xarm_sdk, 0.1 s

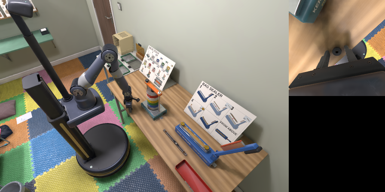R 358 -151 14, 0 0 -100, -55 -84 0, 50. Base. Camera 47 -959 1051, 34 60 -72, 83 -55 -6
arm.set_servo_cartesian([357.6, -150.9, 13.8, -179.9, 0.0, -33.0])
arm.set_gripper_position(384)
base.move(0.0, 0.0, 0.0)

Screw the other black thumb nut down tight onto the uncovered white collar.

arm.set_servo_cartesian([358.0, -150.8, 14.3, -179.9, -0.1, -33.0])
arm.set_gripper_position(129)
base.move(0.1, -0.1, 0.0)
